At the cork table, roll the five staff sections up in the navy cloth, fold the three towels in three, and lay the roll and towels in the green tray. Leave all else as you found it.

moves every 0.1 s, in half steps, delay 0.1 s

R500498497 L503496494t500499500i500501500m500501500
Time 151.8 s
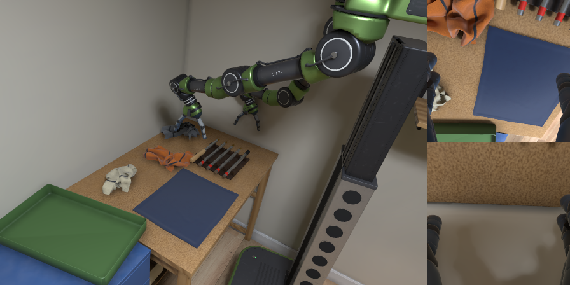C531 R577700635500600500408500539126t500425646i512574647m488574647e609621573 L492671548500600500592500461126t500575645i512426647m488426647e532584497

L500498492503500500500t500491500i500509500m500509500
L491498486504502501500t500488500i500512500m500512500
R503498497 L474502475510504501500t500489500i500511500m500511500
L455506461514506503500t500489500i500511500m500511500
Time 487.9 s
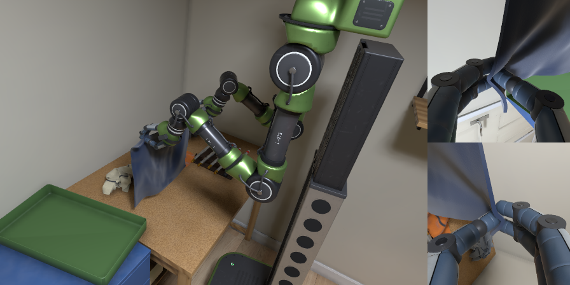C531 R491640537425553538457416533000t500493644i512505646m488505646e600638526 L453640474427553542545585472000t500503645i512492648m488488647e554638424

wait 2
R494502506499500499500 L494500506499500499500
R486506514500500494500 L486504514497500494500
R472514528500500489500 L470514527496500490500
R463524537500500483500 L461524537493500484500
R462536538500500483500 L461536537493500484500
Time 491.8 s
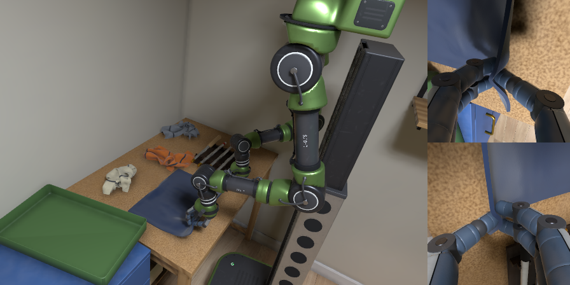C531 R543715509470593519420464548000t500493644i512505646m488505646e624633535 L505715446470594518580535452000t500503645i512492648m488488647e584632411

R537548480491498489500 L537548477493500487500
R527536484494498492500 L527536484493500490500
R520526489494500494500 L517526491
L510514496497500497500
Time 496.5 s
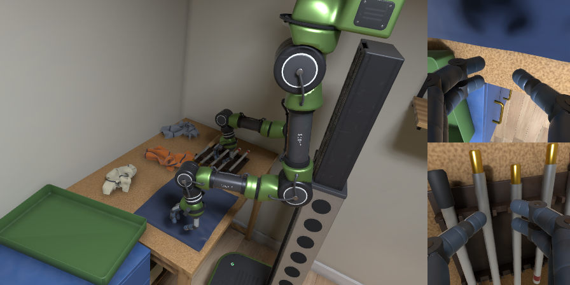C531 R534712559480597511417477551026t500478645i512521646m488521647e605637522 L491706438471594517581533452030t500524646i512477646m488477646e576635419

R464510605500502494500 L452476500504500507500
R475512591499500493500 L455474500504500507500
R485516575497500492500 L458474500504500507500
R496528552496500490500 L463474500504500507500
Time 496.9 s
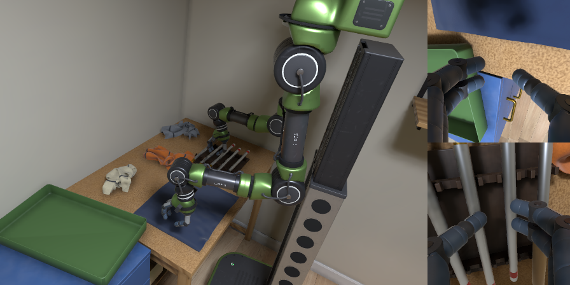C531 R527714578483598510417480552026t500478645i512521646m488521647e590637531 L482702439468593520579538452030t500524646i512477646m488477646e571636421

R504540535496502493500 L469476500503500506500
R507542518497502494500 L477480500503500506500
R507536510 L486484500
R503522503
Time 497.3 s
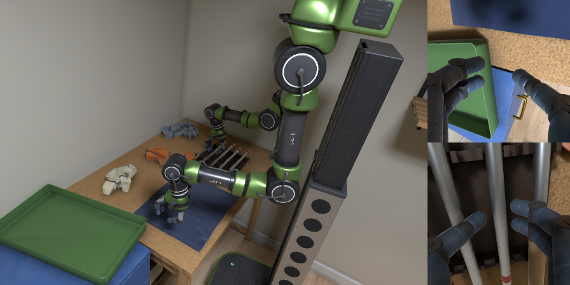C531 R527720585487599507416485553026t500478645i512521646m488521647e583636538 L476698439464591521578542453030t500524646i512477646m488477646e568637422

hold
hold
hold
hold
hold
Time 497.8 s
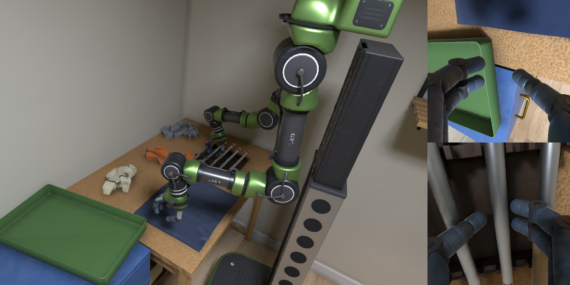C531 R527723586488599508416486553026t500478645i512521646m488521647e581635539 L475697439464591522578542454030t500524646i512477646m488477646e567637422

Rt500504500i500496500m500495500
hold
Rt500504500i500495500m500495500
Rt500504500i500495500m500495500
Rt500504500i500495500m500495500
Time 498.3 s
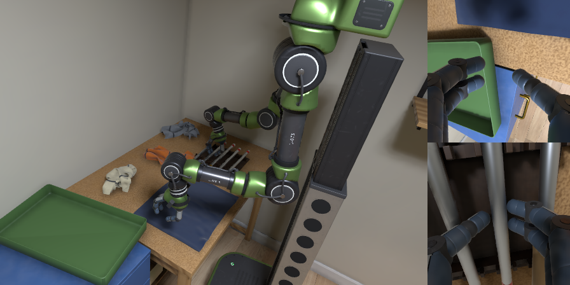C531 R527723586488599508416486553017t500482645i512516647m488516647e581635539 L475697439464591522578542454030t500524646i512477646m488477646e567637422

Rt500504500i500501500m500499500
Rt500504501i500501500
Rt500503498i500496498m500495498
Rt500507497i500490497m500490497
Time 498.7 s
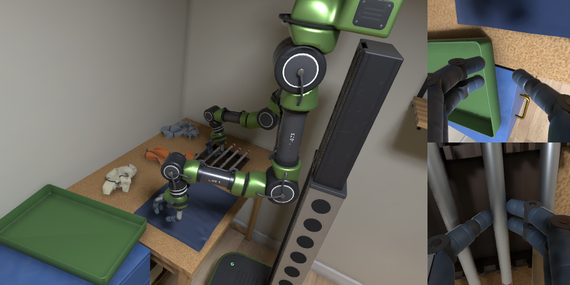C531 R527723586488599508416486553014t500486646i512517647m488516647e581635539 L475697439464591522578542454030t500524646i512477646m488477646e567637422

Rt500511494i500487495m500487495
Ri500489496
hold
Ri500490497m500489496
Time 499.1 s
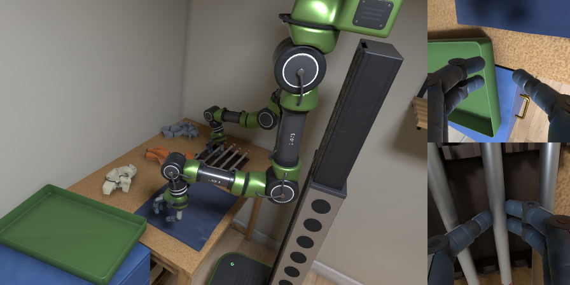C531 R527723586488599508416486553011t500486644i512514646m488514647e581635539 L475697439464591522578542454030t500524646i512477646m488477646e567637422

hold
hold
R503488500
R501474499
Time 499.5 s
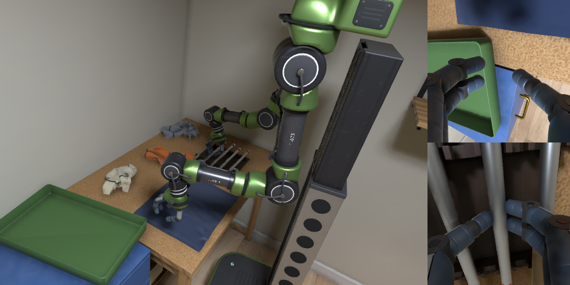C531 R527722586488599508416486553011t500486644i512514646m488515647e581635539 L475697439464591522578542454030t500524646i512477646m488477646e567637422

R501460496
R494454486503498503500
R479460456504498507500
R461470425506498511500
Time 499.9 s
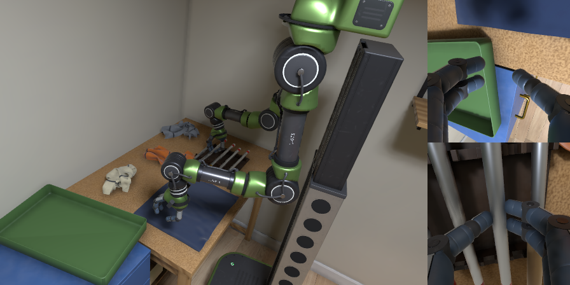C531 R526716583487599509416484552011t500486644i512514646m488514647e584636536 L476697439464591522578542454030t500524646i512477646m488477646e567637422

R454482404506500511500
R456492400506500508500
R457498401504500507500
R457500401501498507500
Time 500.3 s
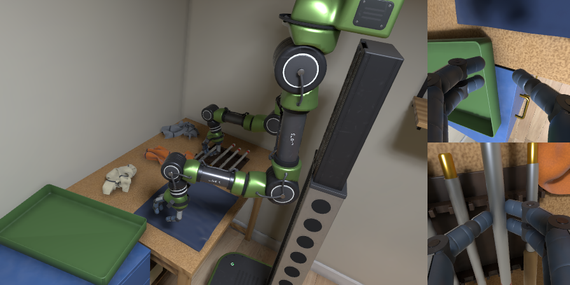C531 R518714567482598513417478551011t500486644i512514646m488514647e588637530 L475697439464591522578542454030t500524646i512477646m488477646e567637422

R457500401501498507500
R458500400
R458502400501500507500
R460502398
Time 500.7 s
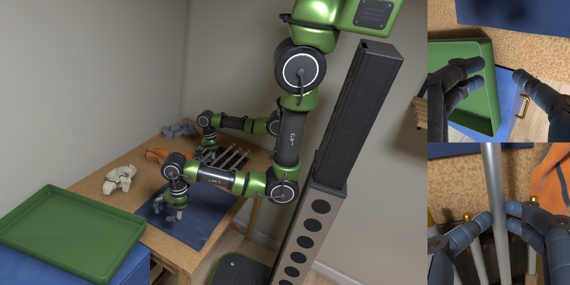C531 R511714552479597514417475550011t500486644i512514646m488514647e589637528 L475697439464591522578542454030t500524646i512477646m488477646e567637422

R461502400501500507500
R460502401503498506500
R460504401503498506500
R460504401501498504500
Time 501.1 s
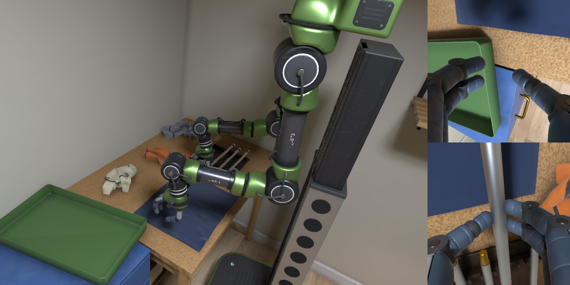C531 R503715533476596516418471549011t500486644i512514646m488514647e586637526 L475697439464591522578542454030t500524646i512477646m488477646e567637422

R459504403500498506500
R460506404500500506500
R461506405501500507500
R461508405501500507500
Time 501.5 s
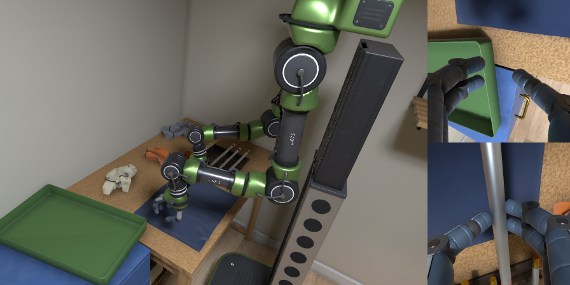C531 R495716517473595517419468549011t500486644i512514646m488514647e580636524 L475697439464591522578542454030t500524646i512477646m488477646e567637422

R457516404504498510500
R456526405506498511500
R461536422507500513500
R471542446504500513500
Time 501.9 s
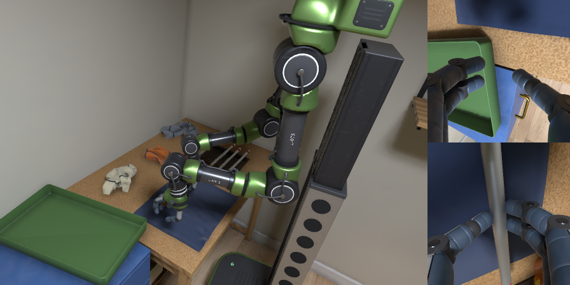C531 R488719502468593520420462547011t500486644i512514646m488514647e573634520 L475697439464591522578542454030t500524646i512477646m488477646e567637422

R484540473
R493532490 L503498500
R500518500
hold
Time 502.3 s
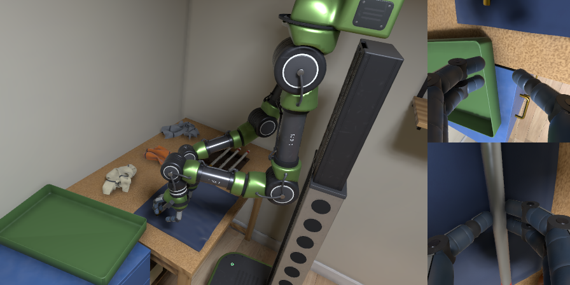C531 R485726497464591522422458547011t500486644i512514646m488514647e567632516 L475697439464591522578542454030t500524646i512477646m488477646e567637422

hold
R501500501
hold
hold
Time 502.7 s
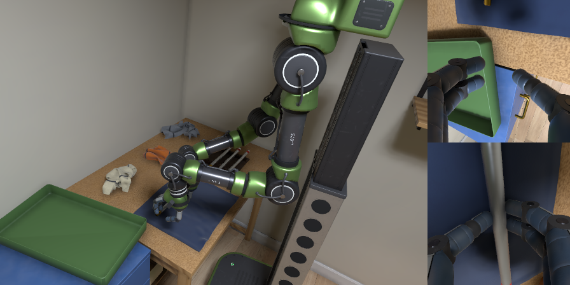C531 R485726497464591521422458547011t500486644i512514646m488514647e566632516 L475697439464591522578542454030t500524646i512477646m488477646e567637422

hold
Rt500505498i500495498m500495498
R503498500t500501500i500499500m500499500
Rt500499500i500502500m500502500
Rt500498500i500503500m500503500
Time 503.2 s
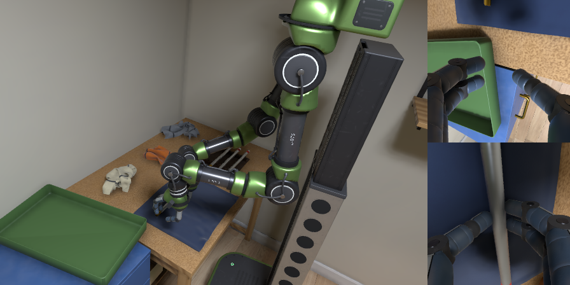C531 R485726497464591521422458547012t500485645i512514646m488514647e566632516 L475697439464591522578542454030t500524646i512477646m488477646e567637422

Rt500498500i500503500m500503500
hold
Rt500498500i500502500m500502500
hold
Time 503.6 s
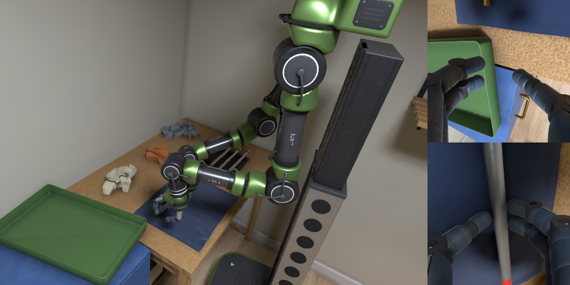C531 R485726497464591521422458547018t500483645i512518647m488518647e566632516 L475697439464591522578542454030t500524646i512477646m488477646e567637422

R501496501t500498501
Rt500497501
R503494500
R503494500
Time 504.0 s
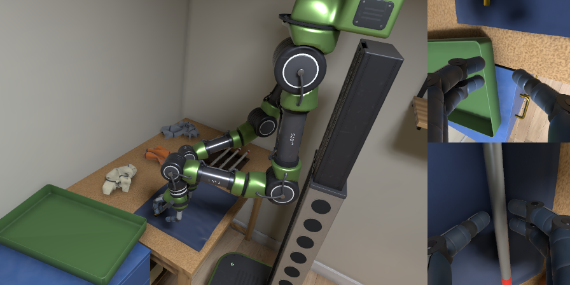C531 R485726497464591521422458547021t500481645i512519647m488519647e567632516 L475697439464591522578542454030t500524646i512477646m488477646e567637422

hold
hold
Rt500501500
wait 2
R504490501t500496500i500504500m500504500
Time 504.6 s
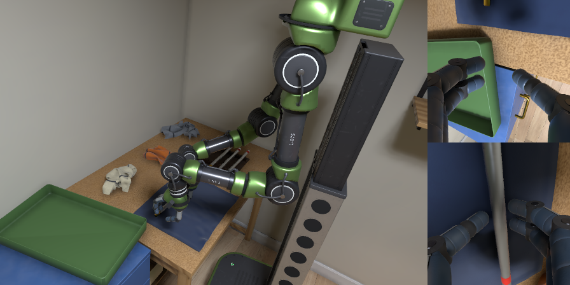C531 R485726497464591521422458547021t500480645i512519647m488519647e567632516 L475697439464591522578542454030t500524646i512477646m488477646e567637422

R507478504t500496500
R511466514
R516460524500500497500
R520464540497500494500
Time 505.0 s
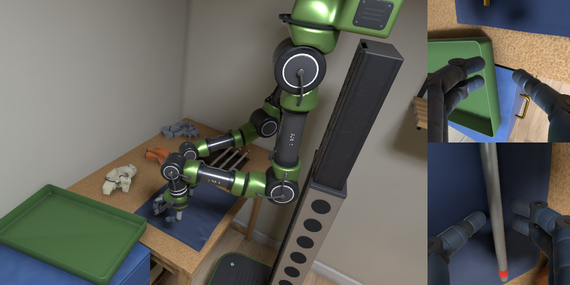C531 R486721499464591521422458547029t500476646i512522647m488523647e571633518 L475697439464591522578542454030t500524646i512477646m488477646e567637422

R523468554494500492500
R529476571494502489500
R530478583494502489500
R534482593494502489500
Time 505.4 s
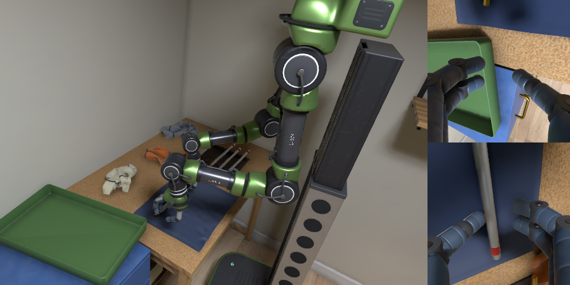C531 R490717508469593518420464548029t500476646i512523647m488523647e574635521 L475697439464591522578542454030t500524646i512477646m488477646e567637422

R536484600494500489500
R540486604494500489500
R539488609494500489500
R540490610494502489500
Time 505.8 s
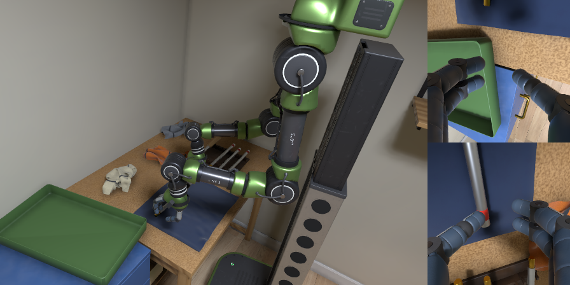C531 R497714527476596514418472550029t500476646i512523647m488523647e580636526 L475697439464591522578542454030t500524646i512477646m488477646e567637422

R539492612494502489500
R539494609496502490500
R536496606496500490500
R534498604497500492500
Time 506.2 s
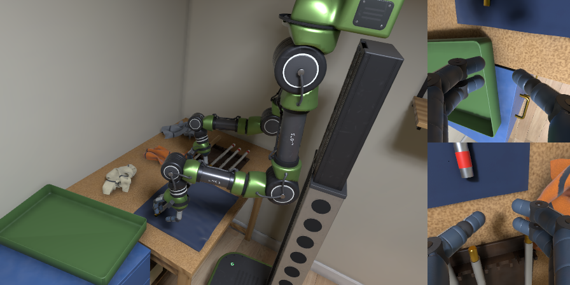C531 R503713544481598510417478551029t500476646i512523647m488523647e581636529 L475697439464591522578542454030t500524646i512477646m488477646e567637422

R532498604
R533500606
R533502609500502497500
R532502610
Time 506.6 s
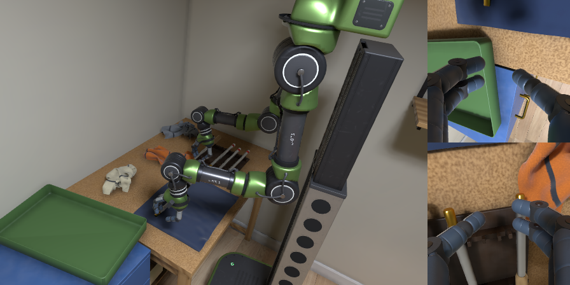C531 R509713564484598509416482552029t500476646i512523647m488523647e579636534 L475697439464591522578542454030t500524646i512477646m488477646e567637422

R530502612
R529504605500500497500
R529506599
R526506588500500497500
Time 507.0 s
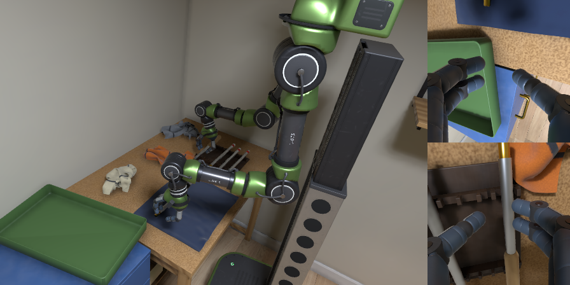C531 R514714583485599508416484552029t500476646i512523647m488523647e576634540 L475697439464591522578542454030t500524646i512477646m488477646e567637422

R524510578
R521522558500502497500
R520534540501502496500
R516538524
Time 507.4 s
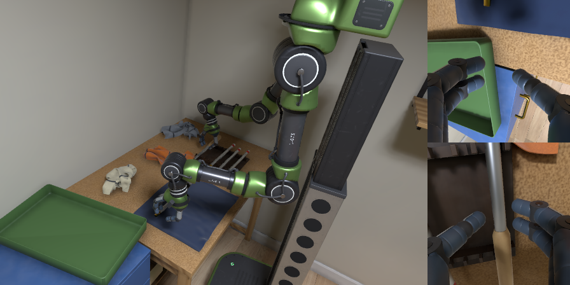C531 R517717594487599507416485552029t500476646i512523647m488523647e573632545 L475697439464591522578542454030t500524646i512477646m488477646e567637422

R513532513500500497500
R507520504
R503508500
hold
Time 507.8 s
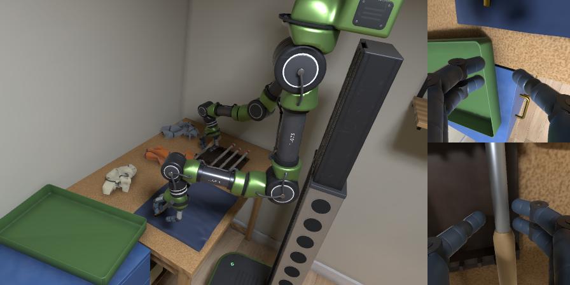C531 R519722596488599507416486553029t500476646i512523647m488523647e571631549 L475697439464591522578542454030t500524646i512477646m488477646e567637422

hold
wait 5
Rt500505500i500495500m500494500
hold
Rt500505500i500495500m500494500
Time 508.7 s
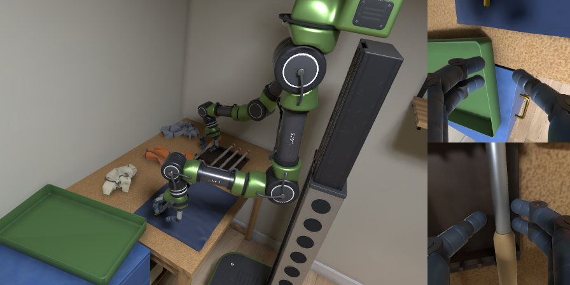C531 R519722596488599507416486553024t500479646i512521647m488520647e571631549 L475697439464591522578542454030t500524646i512477646m488477646e567637422

Rt500505500i500495500m500494500
Rt500505500i500495500m500494500
Rt500505500i500495500m500499500
Rt500501500i500495500
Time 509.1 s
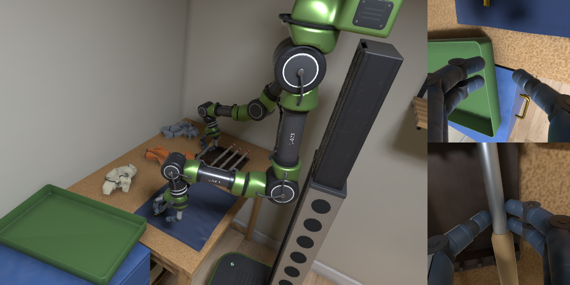C531 R519722596488599507416486553014t500484646i512515647m488516648e571631549 L475697439464591522578542454030t500524646i512477646m488477646e567637422

Rt500503499i500497499m500495498
Rt500508496i500494497m500490496
Rt500513494i500491495m500487495
Ri500490496
hold
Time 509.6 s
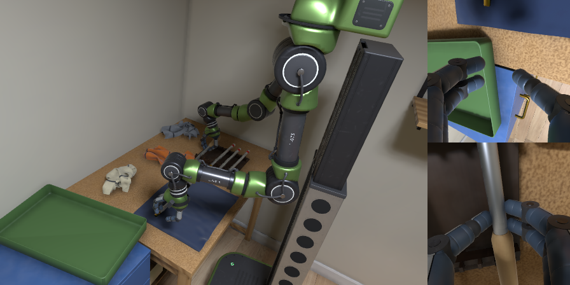C531 R519722596488599507416486553011t500486645i512514646m488514647e571631549 L475697439464591522578542454030t500524646i512477646m488477646e567637422

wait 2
R501486499
R500474497
R501462493501500501500
R500456483503500503500
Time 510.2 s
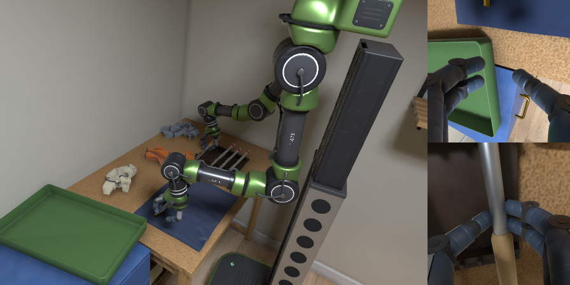C531 R519721596488599507416486553011t500486645i512514646m488514647e571631548 L475697439464591522578542454030t500524646i512477646m488477646e567637422

R498460451504500507500
R494468415507498510500
R490482394506498511500
R484490388
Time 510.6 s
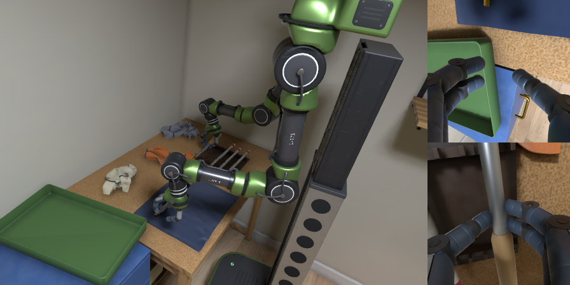C531 R518714589485598510416482552011t500486645i512514646m488514647e577634541 L475697439464591522578542454030t500524646i512477646m488477646e567637422

R483498393503500506500
R480500393503500506500
R478500394503500506500
R480500393503498506500
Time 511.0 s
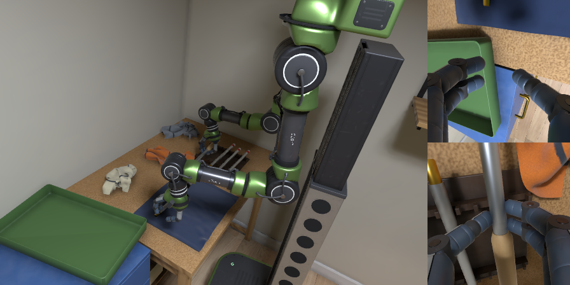C531 R515713571481597512417477551011t500486645i512514646m488514647e585637532 L476697439464591522578542454030t500524646i512477646m488477646e567637422

R480500393500498506500
R480502393500498506500
R477502393500500506500
R475502394501500504500
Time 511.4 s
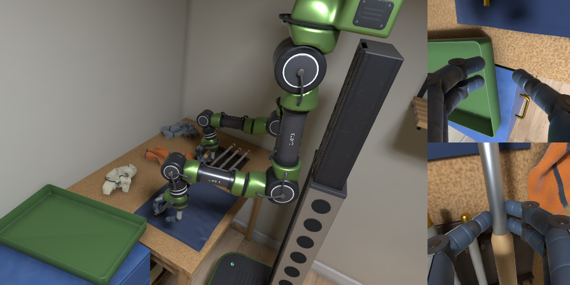C531 R511713552478597514417474550011t500486645i512514646m488514647e589637528 L475697439464591522578542454030t500524646i512477646m488477646e567637422

R473502394503500506500
R474504395
R471504395500498506500
R471504398500498506500
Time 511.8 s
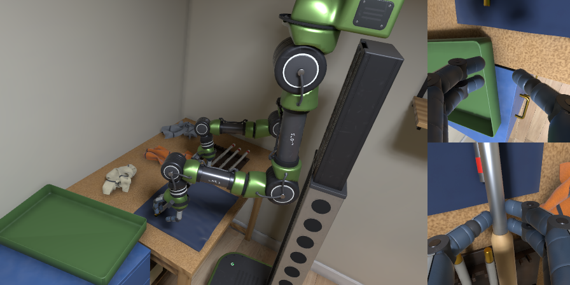C531 R505714532476596516418471550011t500486645i512514646m488514647e588637526 L475697439464591522578542454030t500524646i512477646m488477646e567637422

R470504400500498506500
R470504400503500506500
R467504403
R466508404503500506500
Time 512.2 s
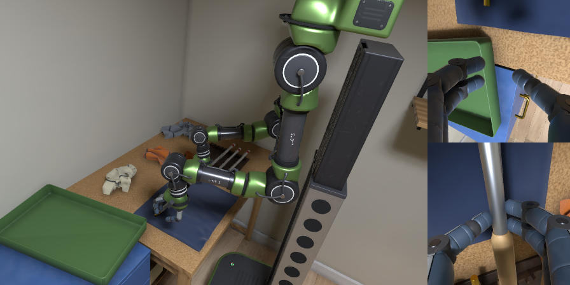C531 R500715517473595517419468549011t500486645i512514646m488514647e585637524 L475697439464591522578542454030t500524646i512477646m488477646e567637422

R461516403503498508500
R457526404504498513500
R463536421504498513500
R471542446504500513500
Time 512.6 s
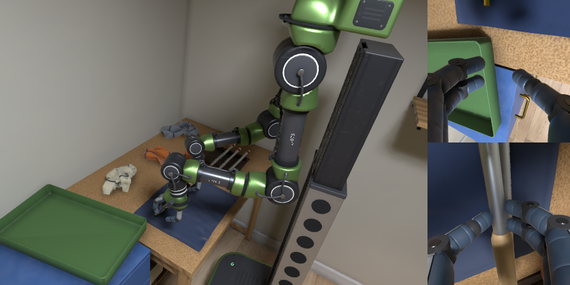C531 R493718500469593520420463547011t500486645i512514646m488514647e576635520 L475697439464591522578542454030t500524646i512477646m488477646e567637422

R484540473
R491532492501500504500
R497520500
hold
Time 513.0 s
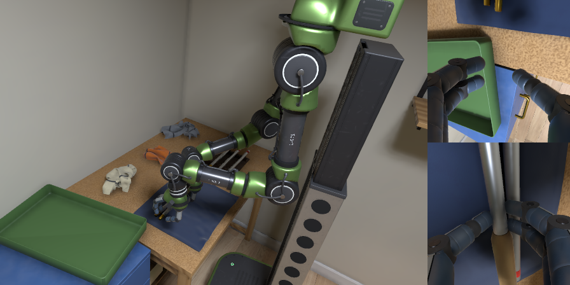C531 R489725493464591522422458547011t500486645i512514646m488514647e570633516 L475697439464591522578542454030t500524646i512477646m488477646e567637422

hold
hold
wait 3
R503498503
hold
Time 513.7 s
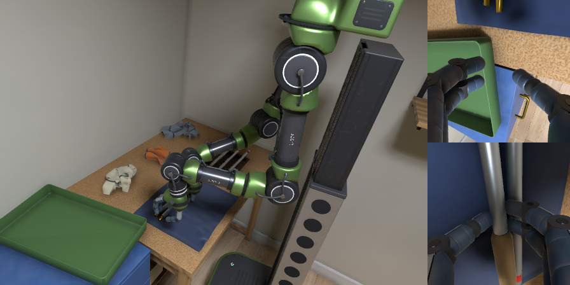C531 R489726493464591522422458546011t500486645i512514646m488514647e570633516 L475697439464591522578542454030t500524646i512477646m488477646e567637422

hold
hold
Rt500509497i500492497m500492497
Rt500503499i500497499m500497499
R503498500t500499500i500501500m500501500
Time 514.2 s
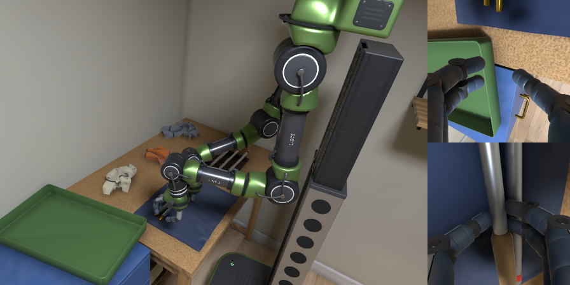C531 R489726493464591522422458546011t500486645i512514646m488514647e570633516 L475697439464591522578542454030t500524646i512477646m488477646e567637422

Rt500498500i500502500m500502500
Rt500497500i500503500m500503500
Ri500503500m500503500
Rm500503500
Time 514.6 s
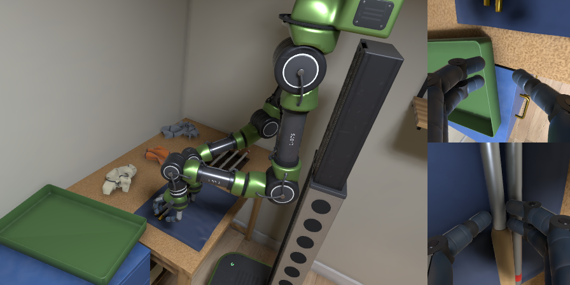C531 R489726493464591522422458546018t500482645i512517646m488517647e570633516 L475697439464591522578542454030t500524646i512477646m488477646e567637422

Rt500499500
Rt500499500i500501500
R501496501t500499500
R501494501t500499500
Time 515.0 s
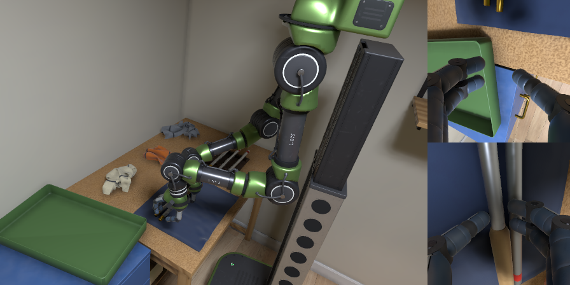C531 R489726493464591522422458546021t500481645i512518647m488519647e570633516 L475697439464591522578542454030t500524646i512477646m488477646e567637422

hold
R503496500
hold
hold
hold
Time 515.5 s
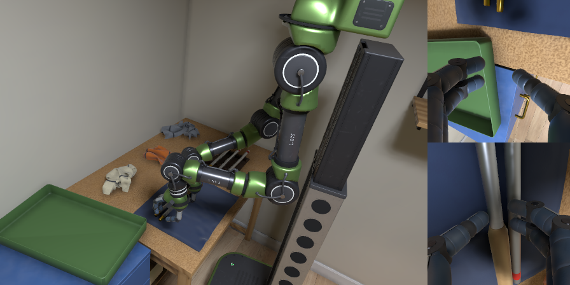C531 R489725493464591522422458546021t500480645i512519647m488519647e570633516 L475697439464591522578542454030t500524646i512477646m488477646e567637422

R503488503t500496500i500504500m500503500
R507476507
R513466515499500499500
R521462527497500497500
R530466544497500494500
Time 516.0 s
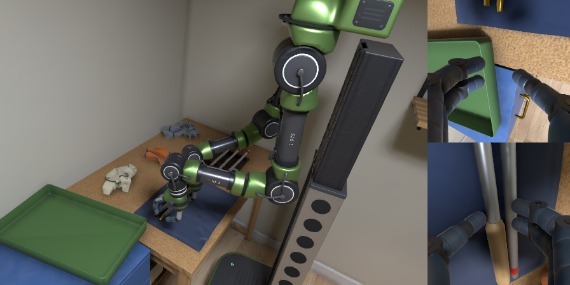C531 R490722494464591521422458546028t500477645i512522647m488522647e572634517 L475697439464591522578542454030t500524646i512477646m488477646e567637422

R534470559494500492500
R540476576494500489500
R544478586494502489500
R547482597494502489500
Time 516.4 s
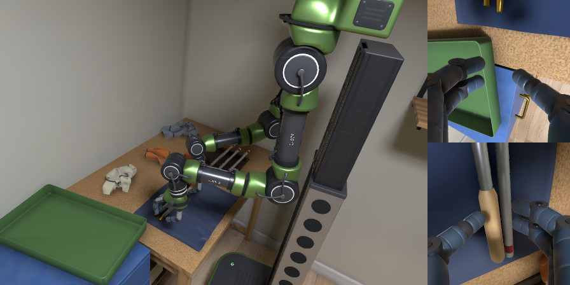C531 R496716505469593518420464548029t500476645i512523647m488522647e582636522 L475697439464591522578542454030t500524646i512477646m488477646e567637422

R550484603494502489500
R553486609494500489500
R554488613494500489500
R554492613494502489500
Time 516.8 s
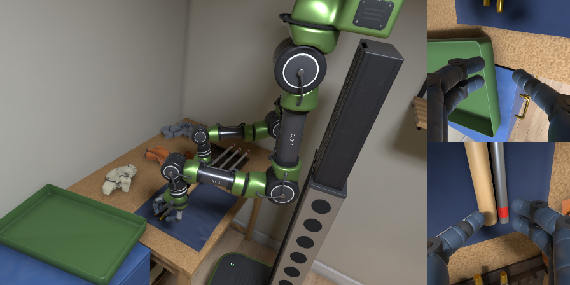C531 R503714520475596515418471549029t500476645i512523647m488522647e587637525 L475697439464591522578542454030t500524646i512477646m488477646e567637422

R556494611496502487500
R554496607497502489500
R554498604496500490500
R557500602497500492500
